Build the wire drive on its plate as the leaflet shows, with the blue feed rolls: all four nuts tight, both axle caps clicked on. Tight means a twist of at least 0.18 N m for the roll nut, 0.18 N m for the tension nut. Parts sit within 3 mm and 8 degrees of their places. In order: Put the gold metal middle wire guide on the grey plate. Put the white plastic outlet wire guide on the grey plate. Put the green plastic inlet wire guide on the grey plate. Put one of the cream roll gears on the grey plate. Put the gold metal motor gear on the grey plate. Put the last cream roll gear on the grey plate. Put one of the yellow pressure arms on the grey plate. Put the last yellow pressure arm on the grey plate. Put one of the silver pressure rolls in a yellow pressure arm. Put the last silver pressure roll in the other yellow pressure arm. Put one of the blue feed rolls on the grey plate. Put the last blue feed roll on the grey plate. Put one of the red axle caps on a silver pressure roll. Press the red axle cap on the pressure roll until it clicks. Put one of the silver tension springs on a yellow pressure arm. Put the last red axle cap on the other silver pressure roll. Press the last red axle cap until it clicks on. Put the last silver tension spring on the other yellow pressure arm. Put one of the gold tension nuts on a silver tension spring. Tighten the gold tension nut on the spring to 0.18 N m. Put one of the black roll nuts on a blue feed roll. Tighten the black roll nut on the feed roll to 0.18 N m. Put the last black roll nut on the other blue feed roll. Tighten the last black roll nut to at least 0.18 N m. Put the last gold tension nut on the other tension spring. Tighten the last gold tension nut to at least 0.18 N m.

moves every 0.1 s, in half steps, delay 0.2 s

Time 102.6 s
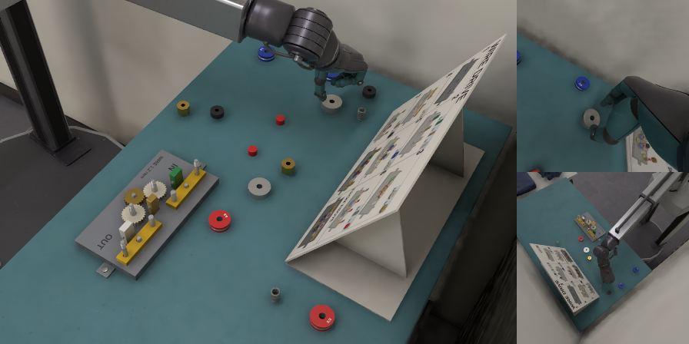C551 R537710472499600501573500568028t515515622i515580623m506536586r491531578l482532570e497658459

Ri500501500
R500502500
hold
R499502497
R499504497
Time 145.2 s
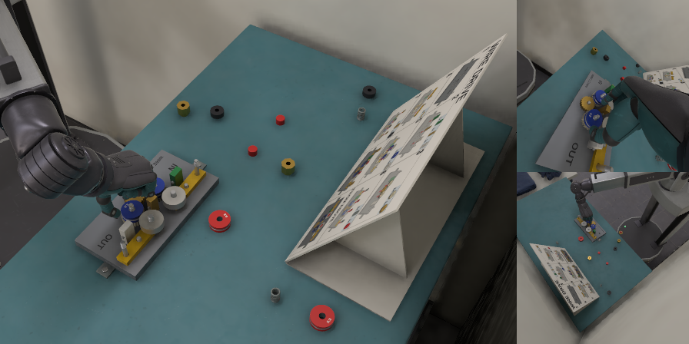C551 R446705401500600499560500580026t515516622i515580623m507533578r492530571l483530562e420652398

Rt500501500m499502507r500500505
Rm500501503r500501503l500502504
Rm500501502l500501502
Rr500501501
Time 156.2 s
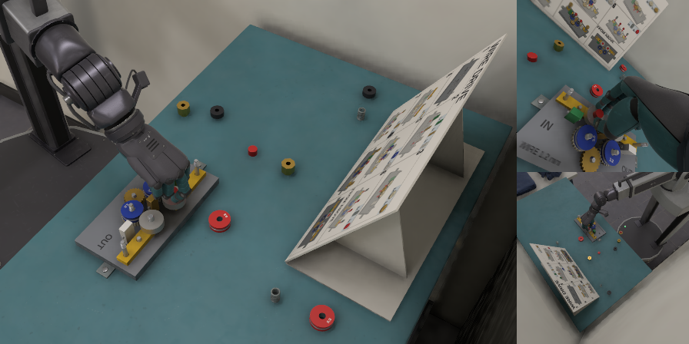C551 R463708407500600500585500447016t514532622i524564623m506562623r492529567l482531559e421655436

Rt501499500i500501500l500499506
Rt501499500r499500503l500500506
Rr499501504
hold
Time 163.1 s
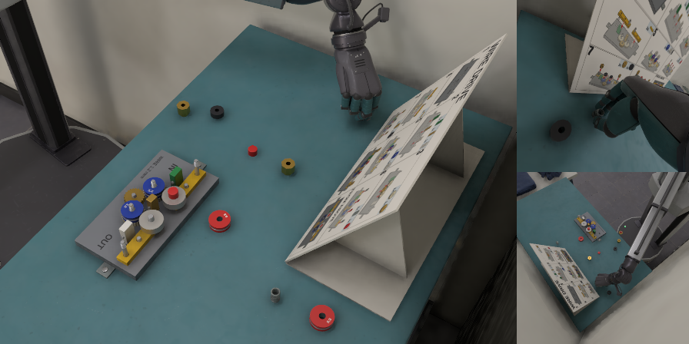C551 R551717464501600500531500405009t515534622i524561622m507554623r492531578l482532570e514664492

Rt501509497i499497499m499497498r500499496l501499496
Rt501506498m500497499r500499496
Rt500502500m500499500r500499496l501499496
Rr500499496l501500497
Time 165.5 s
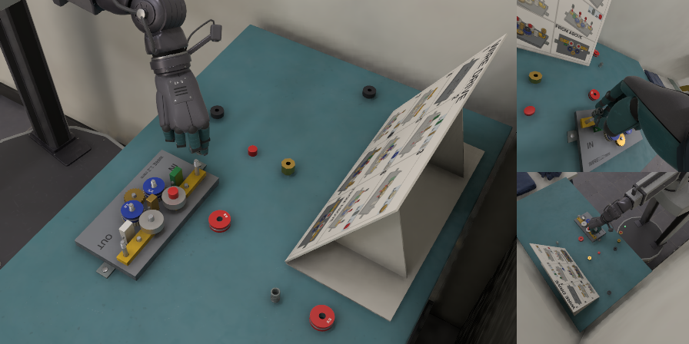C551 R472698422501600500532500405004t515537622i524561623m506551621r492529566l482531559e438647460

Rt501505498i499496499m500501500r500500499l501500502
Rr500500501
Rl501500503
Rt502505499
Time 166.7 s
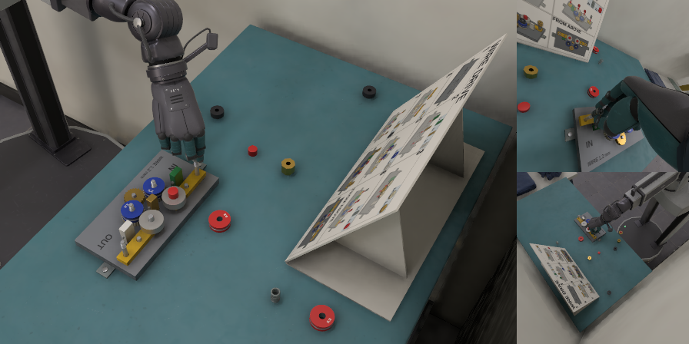C551 R472701422501600500531500405005t515537622i523561623m506552621r492529568l483530561e438649460

R498512499
R499510497
R499510497
R501510498
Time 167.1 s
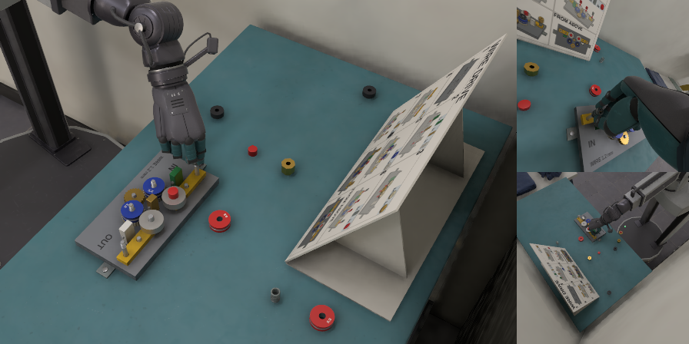C551 R472704422500600500531500405005t515537622i523561623m506552621r492529568l483530561e438651460

R501512498
R499512497
R499512497
R501512498
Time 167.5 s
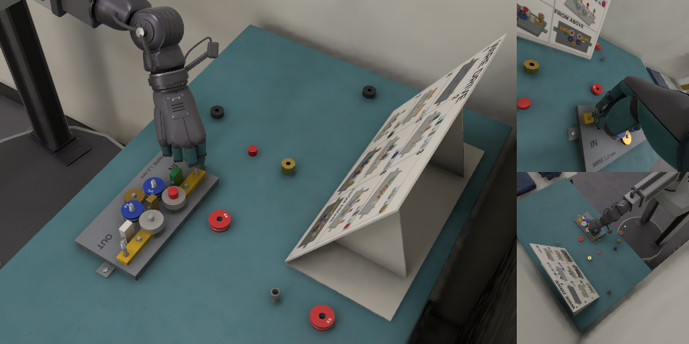C551 R472706422501600500531500405005t515537622i523561623m506552621r492529568l483530561e438653460

R501512498
R499510497
R499510497
R501512498
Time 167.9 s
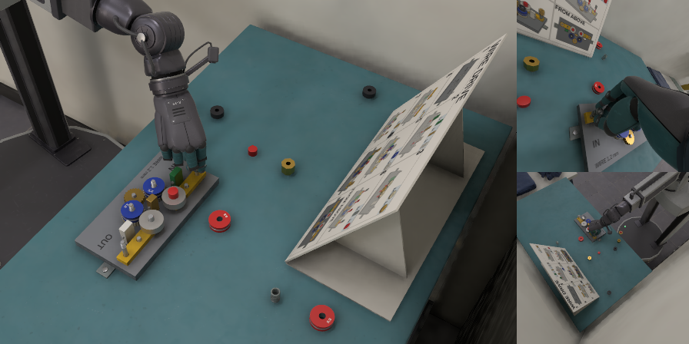C551 R472709422500600500531500405005t515537622i523561623m506552621r492529568l483530561e438655460

R500512500
R500512500
R501510498
hold
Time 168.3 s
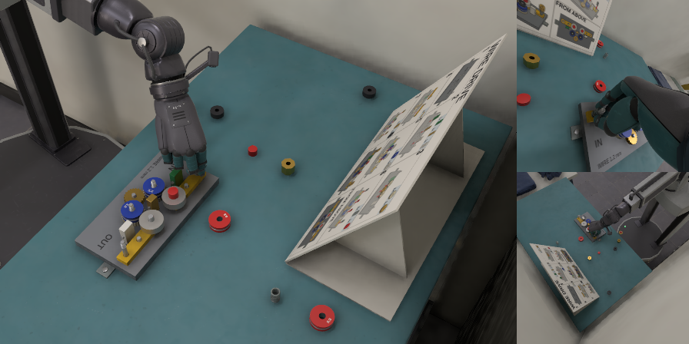C551 R472711422501600500531500405005t515537622i523561623m506552621r492529568l483530561e438657460

hold
R499500497t501505499i500497500m500500501r500501500
R499498497t500502499i500499500r500501500
Rt500499500i500501500m500501500r500500499l500500499
Rr500499499l500500499
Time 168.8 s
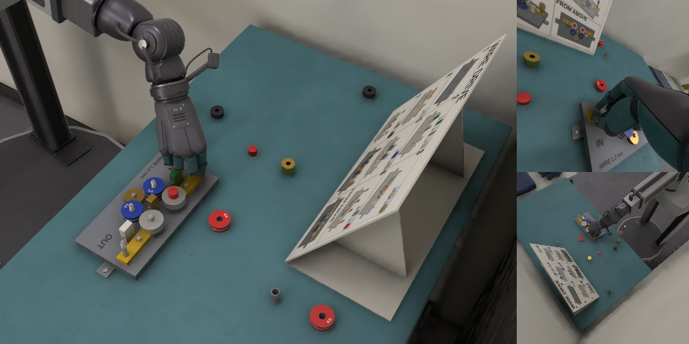C551 R472711422501600500531500405005t515536622i524561623m506552622r492530569l483530561e438657460

Rt500499500i500501500m500502499
R501496498t500499500i500501500
R501484498t500497500i500503500m500503500l500500501
R500472500t500499500i500501500m500502500r500500501
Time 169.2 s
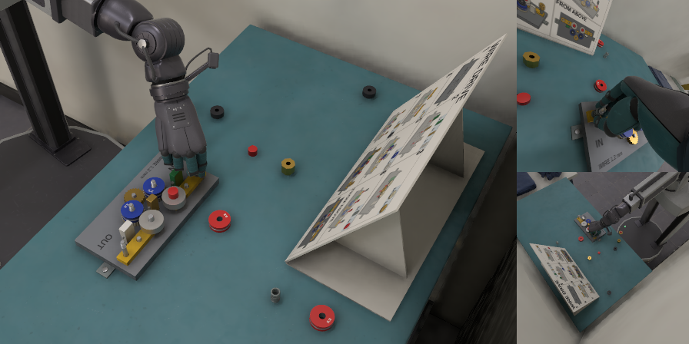C551 R472711422501600500531500405008t515535622i524563623m506554621r492529568l482530560e438657460

R507454504500496500500t500496500i500504500m500507501r500500503l500500503
R517444510500492500500t501494500i500506500m500511501r499502505l500501506
R538460526500482500500t501493500i500507500m500512501r499502505
R560484540500470500500i500504500r499502505l500502505
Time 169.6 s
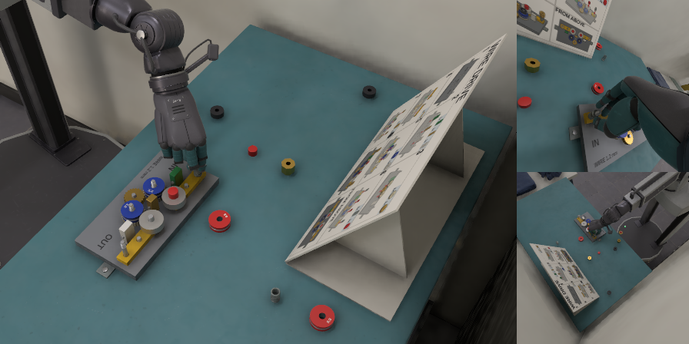C551 R473702423501600500534500406018t515531622i524567623m506561622r492529571l482530563e439650461

R578500553500462500500i500501500l500502504
R586508560501458498500i500498500r500501502l500501502
R575528554501462498500r500500502l500501502
R560546540501470498500i500499500
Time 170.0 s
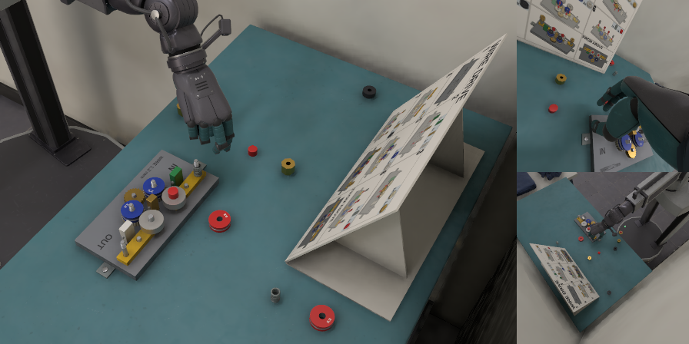C551 R488700434500600499556499417028t515526622i524570623m506569623r491531576l482532568e447649466

R537544523501482498500
R517528510501492498500
R503514502
R500506500
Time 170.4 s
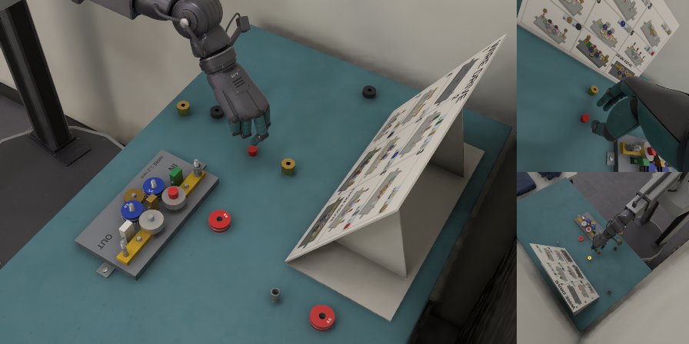C551 R497708440500600499568499427028t515526622i524569623m506569623r491531578l482533569e453655468

hold
hold
hold
R501512498
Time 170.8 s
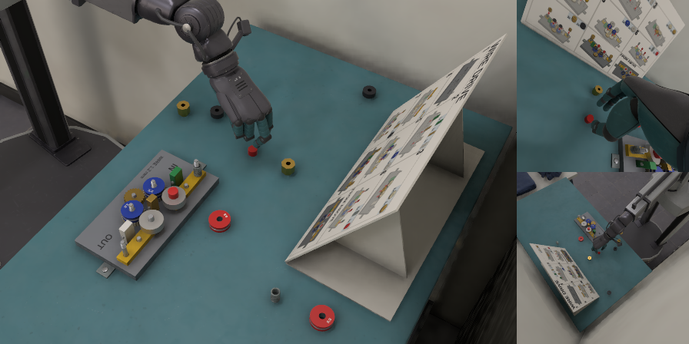C551 R497709440501600500568499427028t515526622i524569623m506569623r491531578l482533569e453656468

R500526500
R500538500
R498544499t500503500i500497500m500499500l501500502
R499534497t500506500i500494500m500496500
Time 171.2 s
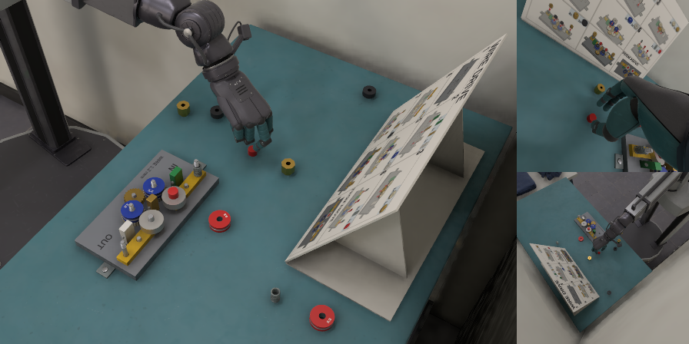C551 R497715441501600500568499427028t515526622i524569623m506569623r491531578l482533569e453660468

R499520497
Rt500506499i500494499m500496500
Rt500505500i500494499m500496500
Rt500505500m500496500
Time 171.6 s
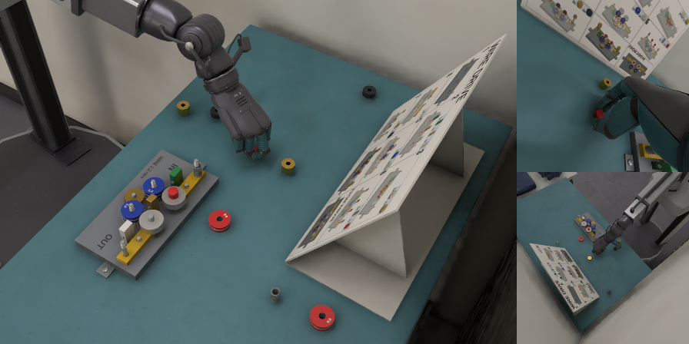C551 R497719440501600500568499427015t515533622i524562623m506565623r491531579l482533571e453664468

Rt500501500i500500501m500496500
Rt500499499i500503500m500495500
Rt500505498i499498500m500499499l500500499
Rt500509497i499496499m500499499r500499496l501499497
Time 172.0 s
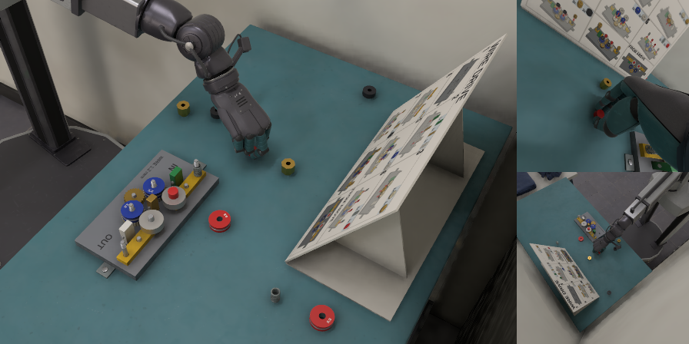C551 R497719440501600500568499427014t515533622i524562623m506561623r491531579l482533571e453664468

Rt500508498i500497499m500500499l501499496
Rt500505499m500498499r500499496l501499496
Rt501504499r500499496l501500497
Ri499497500m500496499r500499496l501500497
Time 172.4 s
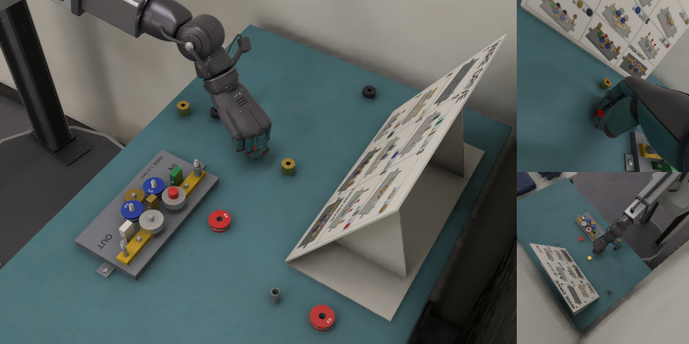C551 R497719440501600500568499427011t515535622i524561622m506563623r491530575l482531566e453664468

Rm500497499r500499496
Rr500499496
R498492495r500500497l501500499
R492480489
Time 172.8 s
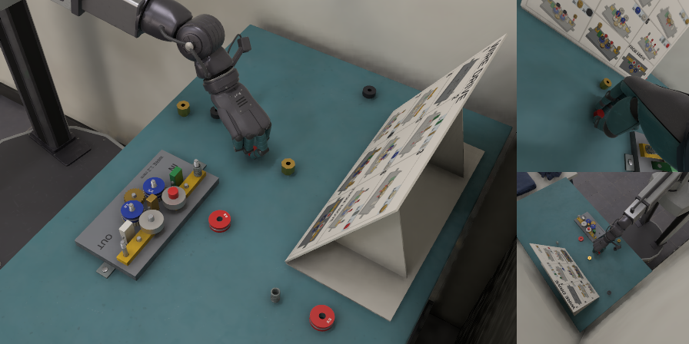C551 R497718440501600500568499427011t515535622i524561623m506562623r492529571l483531563e453664468

R476452473
R461428455
R441422433
R425432417t500506498m500497499r500500497
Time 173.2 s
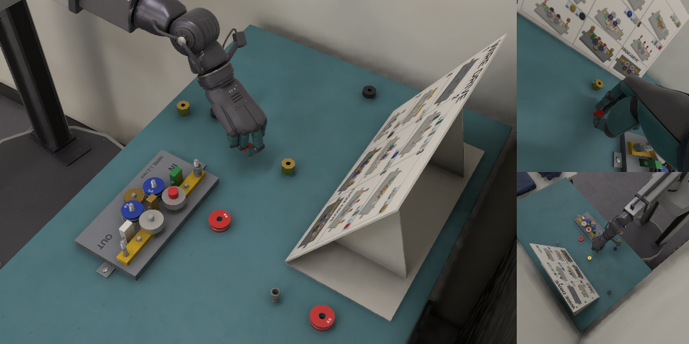C551 R491707434501600500568499427011t515535622i524561622m506562623r492529570l483531562e449656464

R417458407t500507498l500500499
R416482405i500497499r500500496
R418496406m500496498l501500498
R420500409t501507498r500500496
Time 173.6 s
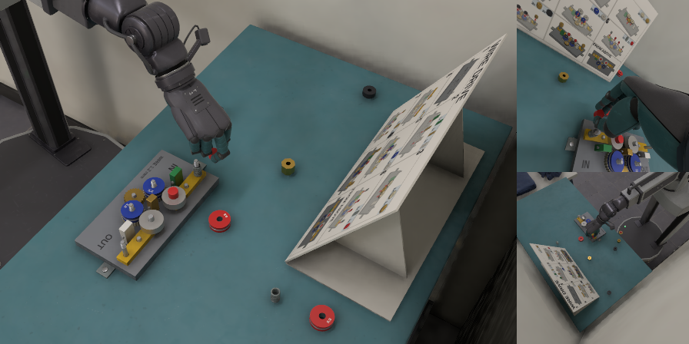C551 R476700418501600500568499427011t515535622i524561623m506562623r492529569l483531561e434648450

R425500417499500502500
R434502426
R449514444
R466528463
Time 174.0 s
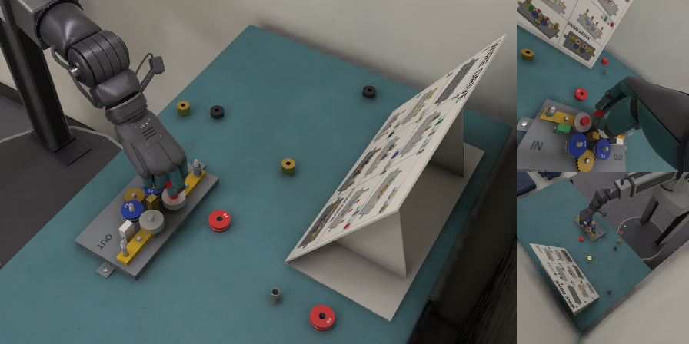C551 R460699400501600500568500427011t515535622i524560622m506562622r492529566l483531559e421648436

R482528479
R492520489
Rt500505499i499498500m500498500
R501504498r499500500l500500502
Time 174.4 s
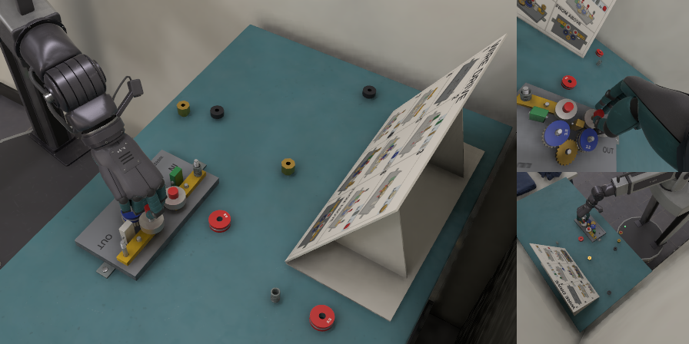C551 R455705395501600500568500427011t515535622i524561622m506562622r492529566l483531559e418652432

Rm500498499r499500501l500500503
R500502500
hold
hold
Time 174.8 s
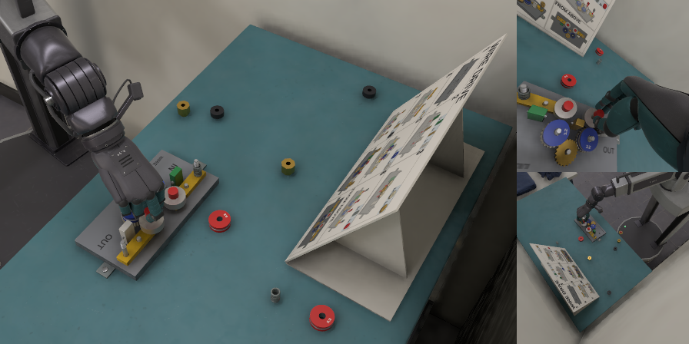C551 R455705395500600500568500427011t515535622i524561623m506562622r492529568l482531561e418652432

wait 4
R503502499
hold
R501500498
hold
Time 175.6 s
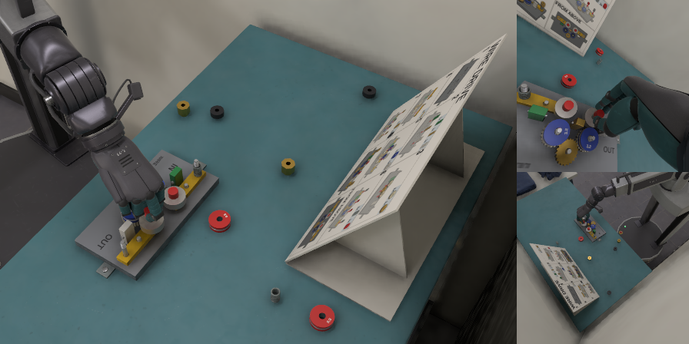C551 R455705395500600500568500427011t515535622i524561623m506562622r492529568l482531561e418652432

hold
R501502498
R501504498
R501508498
R500510500
R500510500
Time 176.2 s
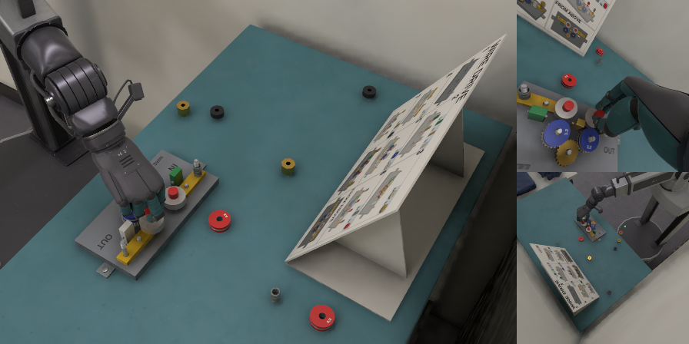C551 R456706395500600500568500427011t515535622i524561623m506562622r492529568l482531561e418653432

R501510498
R501510498
R501510498
hold
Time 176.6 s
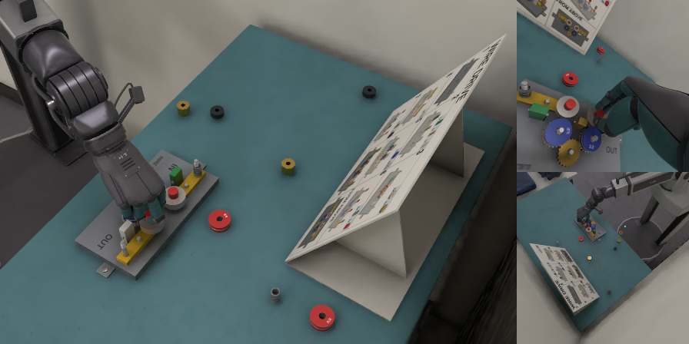C551 R456708395500600500568500427011t515535623i524561623m506562622r492529568l482531561e418655432

hold
Rt502506497m500497499
Rt502505498
Rt501504499m500498500
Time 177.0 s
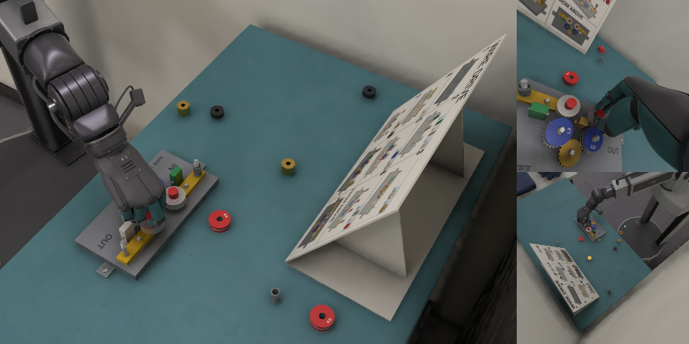C551 R456708395500600500568499427011t515535622i524560622m506562622r492529568l482531561e418655432

Rt500501500i500499500m500499500r500500499
Rt499500500i500501500m500501500r500500499l500500499
R500500500t499499500r499500500l500500499
Ri500501500m500501500r499500500l500500501
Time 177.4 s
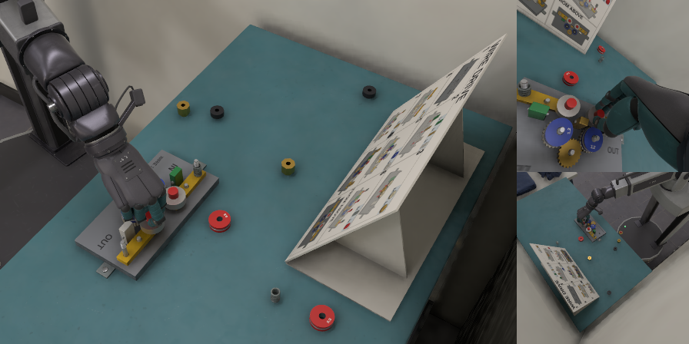C551 R456708395500600500568499427012t515534622i524561623m506562623r492529568l482531561e418655432

Rt500499500i500501500m500502500r500500501l500500501
Rt500497500i500503500m500504500r501500500
Ri500504500
Rt500496500r500501503l501500503
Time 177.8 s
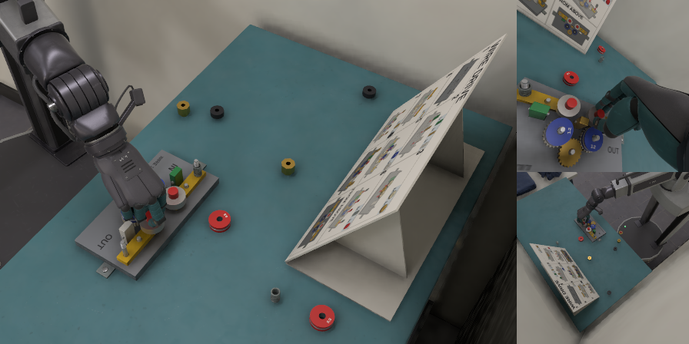C551 R456708395500600500568500427017t515532622i524563623m506566623r492529569l482531561e418655432

Rt500498500r500500504l501500505
Rm500499500r500500505l500501505
Rm500498500r500500504l500502504
Rr500501503l500502504
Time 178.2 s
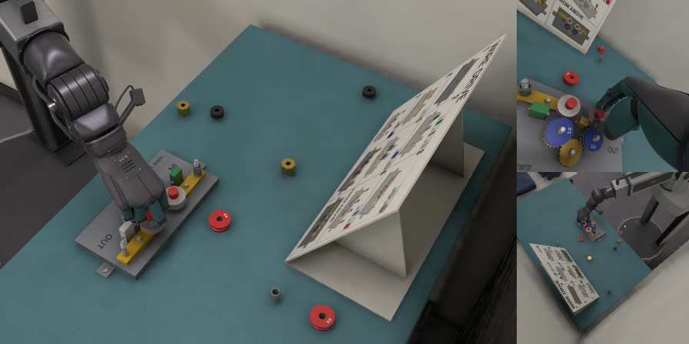C551 R455708395500600500568500427022t515530622i524566623m506567623r492529573l482531565e418655432

R501498498
R501496498r499501502
R499488497r499501502
R500480496l500500501
R506482490l500500501
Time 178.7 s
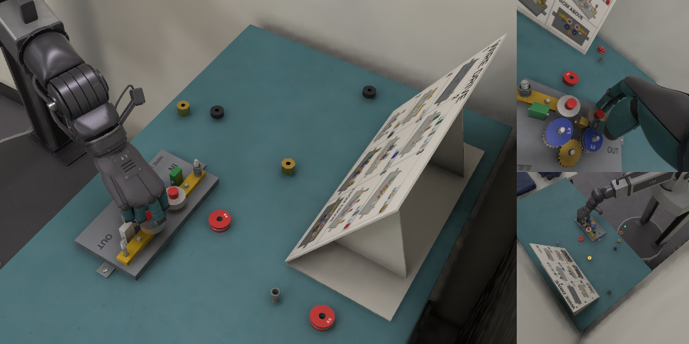C551 R456708395500600500568500427021t515529622i524566623m506565623r491531577l482533568e418654432

R511488481
R513496477l500500501
R511502476
R507510483l500500501
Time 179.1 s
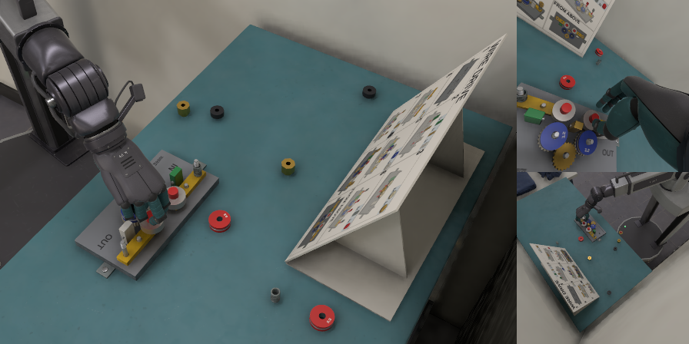C551 R457704392500600500568500427021t515529622i524566623m506565623r491531578l482533569e420652429

R504514493
R500516500
R500518500
R501518498
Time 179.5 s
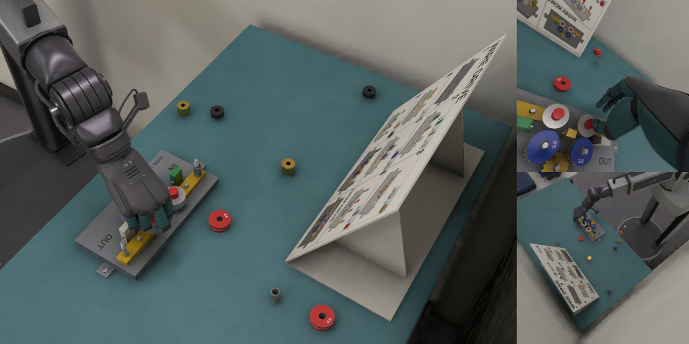C551 R458706390501600500568500427021t514530622i524566623m506565623r491531578l482532570e421653427

hold
R501516498t501499500
Rt502498501
hold
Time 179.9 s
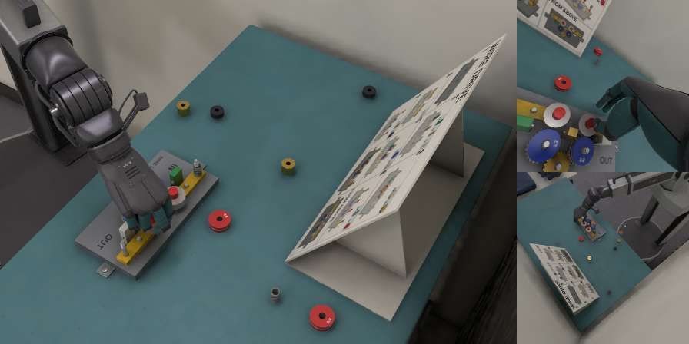C551 R458706390500600500568500427020t514530621i524566623m506565623r491531578l482532570e421653427

hold
R505496496t502495502i500502500m500503500
R514480492t502494502
R537476479t501496501
R560482467t499500499
R586494452
